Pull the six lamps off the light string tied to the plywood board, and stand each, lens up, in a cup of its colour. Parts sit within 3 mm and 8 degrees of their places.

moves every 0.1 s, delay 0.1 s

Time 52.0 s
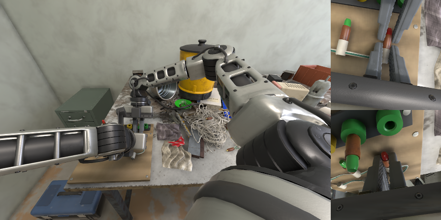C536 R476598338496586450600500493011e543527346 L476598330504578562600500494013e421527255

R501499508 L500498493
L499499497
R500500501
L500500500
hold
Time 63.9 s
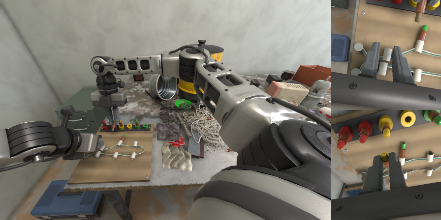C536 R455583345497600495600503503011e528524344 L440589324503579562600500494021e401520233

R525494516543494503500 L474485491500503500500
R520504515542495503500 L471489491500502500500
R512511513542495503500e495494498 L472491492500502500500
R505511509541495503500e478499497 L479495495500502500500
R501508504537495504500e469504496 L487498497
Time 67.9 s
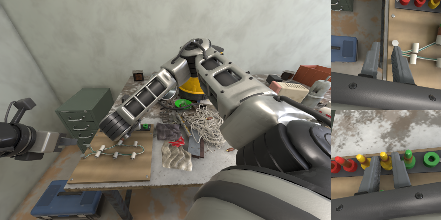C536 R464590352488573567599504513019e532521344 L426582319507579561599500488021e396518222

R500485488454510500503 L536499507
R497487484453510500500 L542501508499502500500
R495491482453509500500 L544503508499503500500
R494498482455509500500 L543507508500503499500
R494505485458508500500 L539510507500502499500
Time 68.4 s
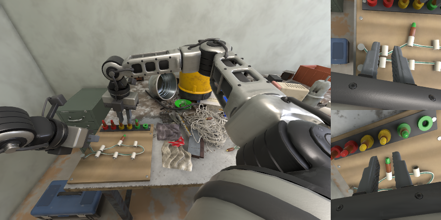C536 R462584344493599488599505489022e537527346 L447583323511579560598500483021e403517235

R495508491469506500500 L527511505500502500500
R498507496482504500500 L515509503
R500503498492502500500 L506506500
hold
hold
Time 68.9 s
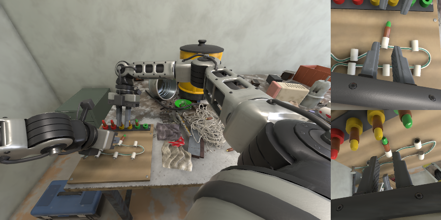C536 R461587341490586450598499480022e534534346 L458588325512579560598500481021e407519240

hold
R500507497 L501505506e504501505
R499514494 L502511511e506505509
R499517493501499500500 L503515512
R499517492 L503515512501501500500
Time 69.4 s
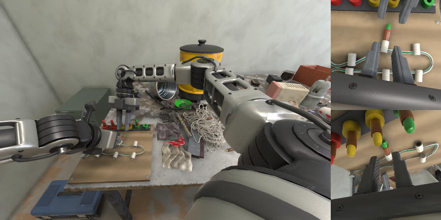C536 R460592339491587451598499480022e534535346 L458592328512579560598500481021e409522244

R500516493 L502514510
R500514495 L501513507
R500509498 L501509504
R499505499 L501505501
hold
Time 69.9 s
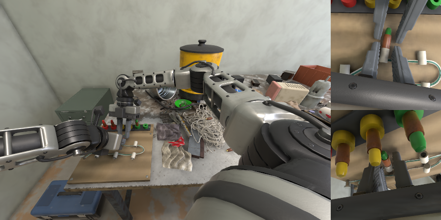C536 R460598337491587451598500481022e534538346 L459597332513578561598500480021e411526247

hold
hold
R500500500500500500478 L500500501500500500480
hold
L500500500
hold
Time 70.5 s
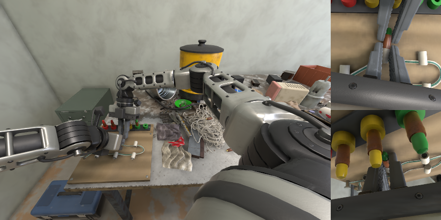C536 R460598337491587451598499481011e534538346 L459598332513578561598500480013e411526247

R500500501 L500500499
R501500503 L499500497
R501500506 L499500496
R502500509 L499500494
R503500512 L499500492
R502499508 L499499493
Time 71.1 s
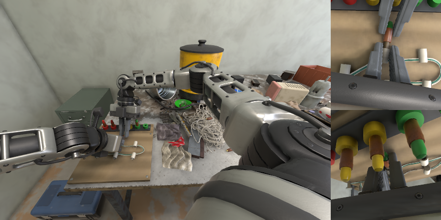C536 R461598339491587451598500481011e534538346 L459597330513578561598500480013e409526245

R501499505 L499499496
hold
hold
hold
hold
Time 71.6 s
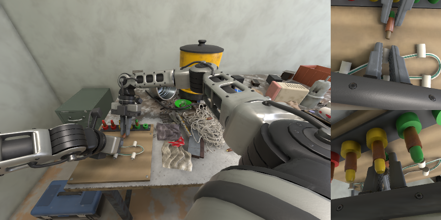C536 R461598341491587451598499481011e534538346 L459597329513578561598500480013e409526245

hold
hold
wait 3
R500497500 L500500500500500500510
R501494501 L500500500500500500508
R504488502501500500500
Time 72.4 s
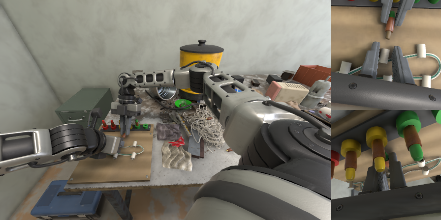C536 R461596341491587451598499481011e534538346 L459597329513578561598500480021e409526245

R507484504503500500500 L500498499
R512482507511499499500e514482500 L499492497
R517482509521497498500e519476499 L498486495500499500500
R521484510531496497500e523472497 L495478492
R522487512539495497500e521475496 L492473489500498500500
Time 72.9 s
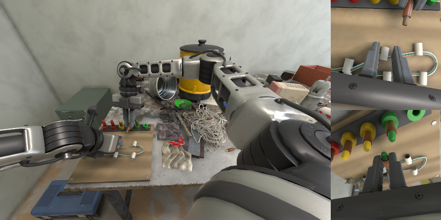C536 R469587345494598480599502485011e543527346 L457591327512579561598500481021e407521242

R523490514542495496500e518481496 L485473488500497500500
R523494515542495496500e511485496 L478478488500497500500
R521499514542495496500 L474485489500498500500
R516502512543495496500 L474490491499498500500
R509504508541495497500 L479496494499497499500
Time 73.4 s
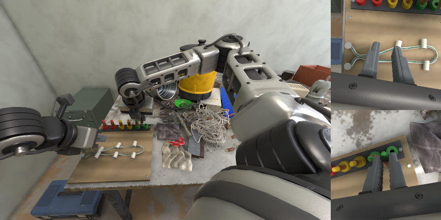C536 R480585352500583556600503497011e546520344 L446580321509579561599500485021e401514231

R504505504537495498500 L487500496500497500500
R500503502528496499500 L494502498500498500500
R499500501517498499500 L498501500
R499499500508499499500 L499500501500499500500
L500500500
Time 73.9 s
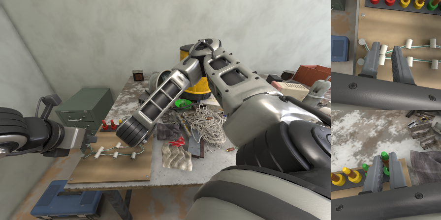C536 R481586353497550587600499504011e532523344 L442580320507579561599499489021e400515229

hold
hold
hold
R500502500
R500505500e496500499
R500506500
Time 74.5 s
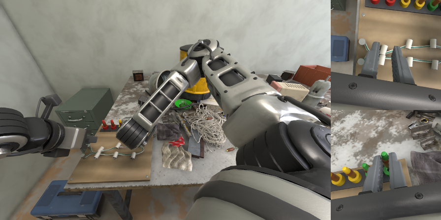C536 R481587353497550587600499504011e531523344 L442580319507579561599500489021e400515229

R500505500
R500506500
R500506500
R500506499
R500505499
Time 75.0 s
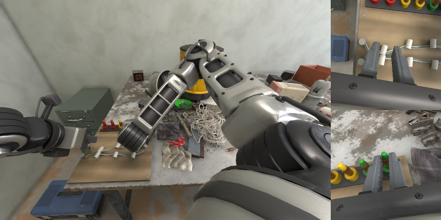C536 R481590353497550587600499504011e530525344 L442580319507579561599500489021e400515229

R500505500
hold
hold
hold
R500500500500500500500
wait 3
R500501500500500500510
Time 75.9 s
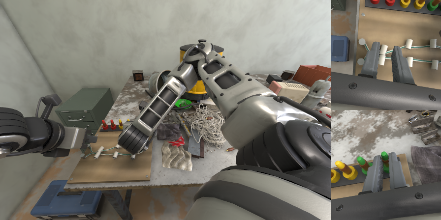C536 R481591353497549587600499504011e529525344 L442580319507579561599499489021e400515229

R500501500500500500508
hold
R500501500
hold
hold
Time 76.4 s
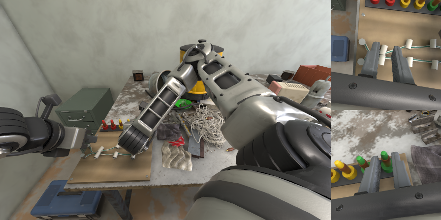C536 R481591353497549587600499504019e529526344 L442580319507579561599500489021e400515229

R500498499 L500499500500500500520
R500494497499500500500 L499497500
R501487494497500500500 L498493500
R504477491492500500500 L496489500
R508470491486501499540 L494486500
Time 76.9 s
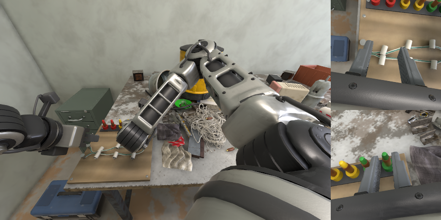C536 R482585350497555584600500504019e533522344 L441577319507579561599499489041e400513227

R511466494481501499540 L493484500
R513466497479500499540 L493485500
R513466498479500499521e545488492 L493485500
R510470499481500500500e535492492 L494486500
R505478499485500500500e521496495 L496490500
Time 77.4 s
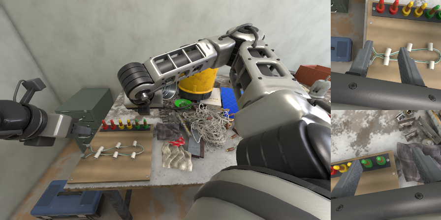C536 R488567348498581558600500504080e556515341 L438569319507579561599499489041e399511224

R503488500490500499500 L499495500
R501496500495500499500
R500499500
L500500500
hold
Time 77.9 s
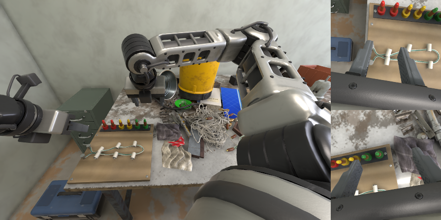C536 R489564348498587550600500504080e559514340 L437568319507579561599499489041e399510224

hold
hold
hold
hold
hold
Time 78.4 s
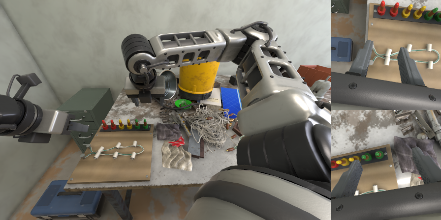C536 R489564348499587550600500504080e559514340 L437568319507579561599500489041e399510224

hold
hold
hold
hold
hold
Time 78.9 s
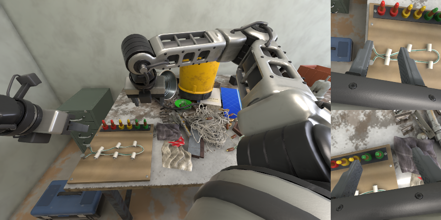C536 R489564348499587550600500504080e559514340 L437568319507579561599500489041e399510224

done
